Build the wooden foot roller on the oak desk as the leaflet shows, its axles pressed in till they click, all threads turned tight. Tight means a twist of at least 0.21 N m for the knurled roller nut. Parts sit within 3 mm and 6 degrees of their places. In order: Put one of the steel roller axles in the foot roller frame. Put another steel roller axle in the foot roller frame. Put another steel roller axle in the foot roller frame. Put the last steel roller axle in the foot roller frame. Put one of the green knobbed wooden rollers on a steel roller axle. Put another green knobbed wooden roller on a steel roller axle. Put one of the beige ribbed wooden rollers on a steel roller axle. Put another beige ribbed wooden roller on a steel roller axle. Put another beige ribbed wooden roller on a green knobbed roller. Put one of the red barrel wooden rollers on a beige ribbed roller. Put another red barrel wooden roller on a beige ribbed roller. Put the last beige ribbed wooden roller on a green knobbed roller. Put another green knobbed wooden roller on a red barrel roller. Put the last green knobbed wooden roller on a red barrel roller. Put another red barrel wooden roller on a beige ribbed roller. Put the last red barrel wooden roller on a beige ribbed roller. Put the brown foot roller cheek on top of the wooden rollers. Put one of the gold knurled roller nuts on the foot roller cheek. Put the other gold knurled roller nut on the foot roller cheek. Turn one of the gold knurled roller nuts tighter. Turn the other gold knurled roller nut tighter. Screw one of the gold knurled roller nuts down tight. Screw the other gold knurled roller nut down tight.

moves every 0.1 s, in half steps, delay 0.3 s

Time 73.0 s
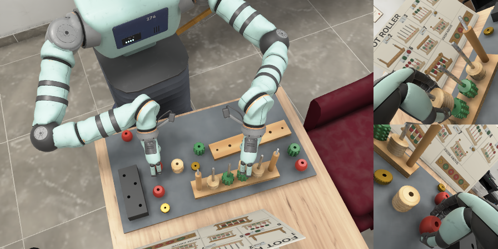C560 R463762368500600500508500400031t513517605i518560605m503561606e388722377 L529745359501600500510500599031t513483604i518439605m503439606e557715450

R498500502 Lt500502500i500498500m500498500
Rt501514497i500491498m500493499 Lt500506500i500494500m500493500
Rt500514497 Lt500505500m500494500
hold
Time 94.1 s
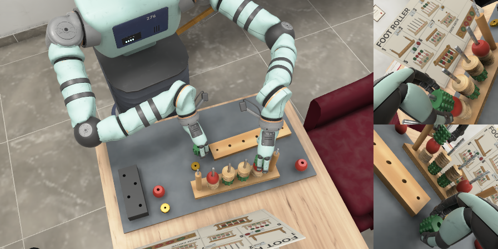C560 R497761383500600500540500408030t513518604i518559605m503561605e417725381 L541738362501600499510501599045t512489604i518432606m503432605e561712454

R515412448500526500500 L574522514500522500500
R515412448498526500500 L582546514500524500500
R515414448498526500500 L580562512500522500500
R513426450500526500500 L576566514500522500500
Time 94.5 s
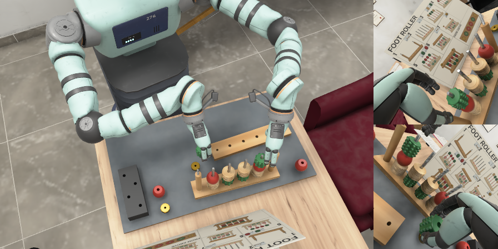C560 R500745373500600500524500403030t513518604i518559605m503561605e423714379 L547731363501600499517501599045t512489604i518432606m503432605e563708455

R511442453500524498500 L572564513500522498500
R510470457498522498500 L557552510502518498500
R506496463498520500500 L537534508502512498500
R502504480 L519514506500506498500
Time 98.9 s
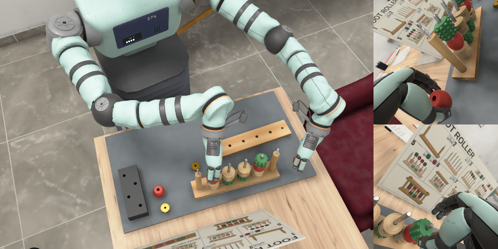C560 R506732352496600501489501401045t513511605i518568605m503568606e436700383 L571751366500600500540500591032t513483604i518438605m503438605e561717456

R415546493500510498500 L459402494500492500500
R413552493500510500500 L457412494500492502500m501504499
R413554493500510500500 L455428495500490502500t500491498i500506499m501503499
R417556493500510498500 L437456492500486500500
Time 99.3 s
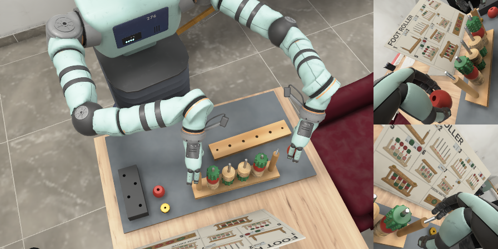C560 R492735350498600501484501401045t513511605i518568605m503568606e424701377 L562730365501600500534500594031t513482604i518438605m503439605e563708456

R421554494500510498500 L416482489500484500500
R433542495500508500500e444534502 L406494486500482500500t500489498i499507499
R453528497500504500500 L404500486500480500500t500487498i499508499
R476514500500502500500 L421500490500482500500m500504499
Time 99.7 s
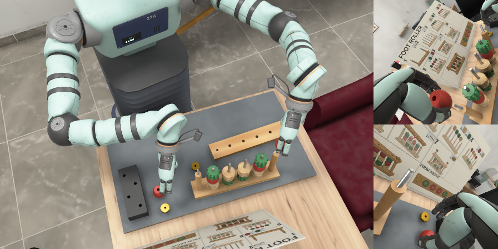C560 R473747348500600500476500403045t513511605i518568605m503568606e406708374 L550718363500600500525500597032t513483604i518438605m504439605e562701453

L443500494498488502500t501487497i499509498
L470498499498494502500
R500496502 L490498501t501489498i500507499
Lt501491498i500506499
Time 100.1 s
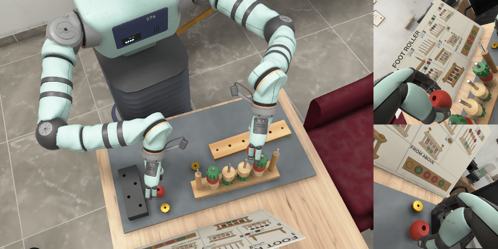C560 R465753347500600500473500404045t513511605i518568605m503568606e396713374 L532718359501600500512500599031t512482604i518438605m503438605e558700448

Lm500503500
hold
hold
R500496504 L500496504
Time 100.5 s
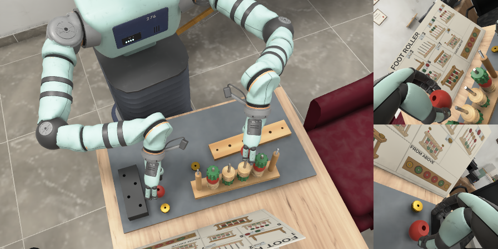C560 R465753347500600500473500404045t513511605i518568605m503568606e396713374 L529718359500600500510500599032t513482604i518438605m503438605e557700447

R502496504
hold
R500496502 L500498504
hold
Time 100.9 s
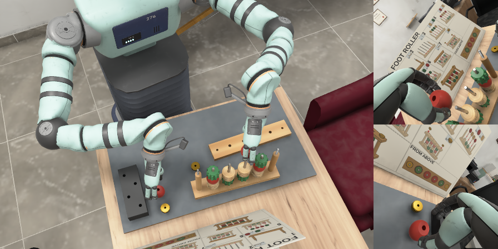C560 R465753347500600500473500404045t513511605i518568605m503568606e396713374 L529718359500600500510500599032t513482604i518438605m503438606e557700447

L500496502
L498504502500500498500
L496522502498500496500
L498532502497500494500
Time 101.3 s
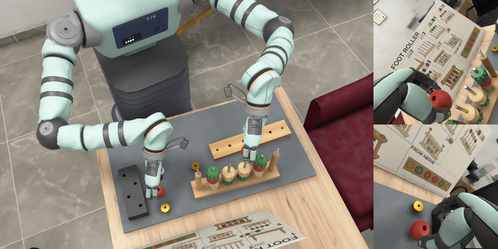C560 R465753347500600500473500404045t513511605i518568605m503568606e396713374 L530718359500600500510500599032t513482604i518438605m503438606e557700447

L498530502
L498524502
L498520504
L498514504
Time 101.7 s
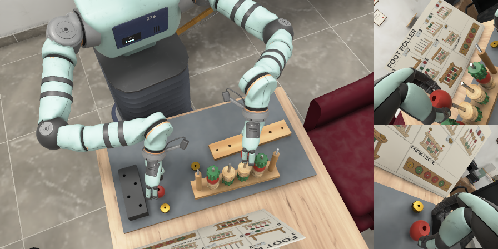C560 R465753347500600500473500404045t513511605i518568605m503568606e396713374 L529724359503600499510501599032t513482604i518438605m503438606e557702447

L500504502
hold
hold
R500518504 L498520502
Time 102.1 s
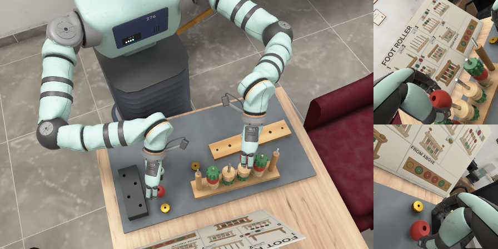C560 R465753347500600500473500404045t513511605i518568605m503568606e396713374 L529729359503600499510501599032t513482604i518438605m503438606e558705448

R502538504t500504500i500497500m500496500 L498542502t500494499i499505499
R502538504498502500500t500510500i500492500m500491500 L500550502t500498500i500502500m500501500
R502528504t500513500i500488500m500487500 L500544502t500501500i500499500m500499500
R500518504500500500500t500503500i500496500m500497500 L498524504t500501500m500498500
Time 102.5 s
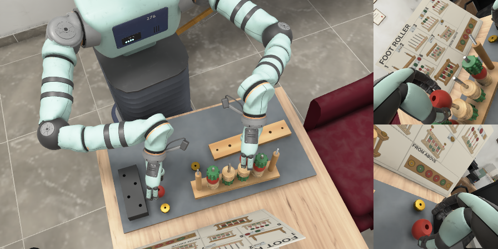C560 R465756348500600500473500404045t513511605i518568605m503568606e396714374 L529732359503600499510501599032t513482604i518438605m503438606e558707448

R498506502t500505499i500498500m501498499 L498504504t500502500i500498500m500498500
Rt501511497i499496498m501496497 Lt500502500i500498500m500497500
Rt501515496i499494498 Lt500505500i500494500m500494500
R498498502t500512498i499495499 Lt500505500i500495500m500496500
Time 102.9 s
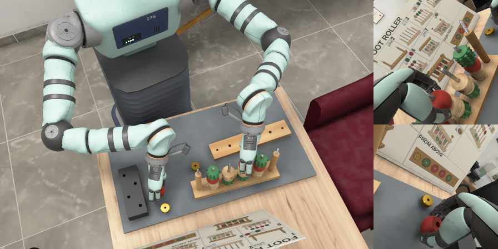C560 R466762348500600500473500404033t513516605i518561606m503562606e397718375 L529740359503600499510501599035t513484604i518436605m503436606e558712450

Rt500508498i500496499 Li500498500
Rm500495499
hold
R503488506500498500500 L498486502
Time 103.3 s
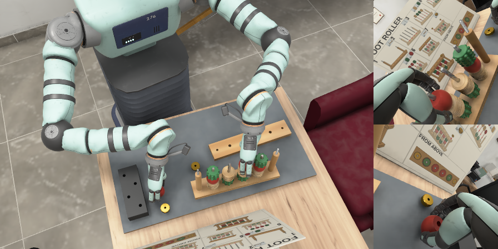C560 R466763348500600500473500404031t513518604i518561605m504562605e397719375 L529740359503600499510501599045t513489604i518431606m503432606e558712450

R511470513500496500500 L500464504
R525450524500492500500 L501444508500498502500
R542436534500488500500 L501432514500494502500
R552426537500486500500 L507444533500488500500t500505500i500495500m501495500
R554424535500484500500 L516472559500480502500t500510500i500490500m501490500
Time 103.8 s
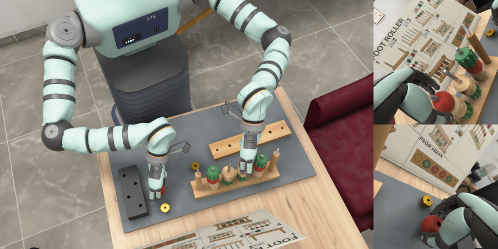C560 R467760349500600500474500403031t513518604i518561605m503562605e398717375 L530737359503600499510501599046t513490604i518432606m503432606e558710449

R555424530500482500500 L522504576500472502500
R559422526500482500500e549450503 L523532582500468502500t500506500
R561424522500482498500e551450507 L520556576502472504500
R560426516500482498500e551464511 L515574565502478502500
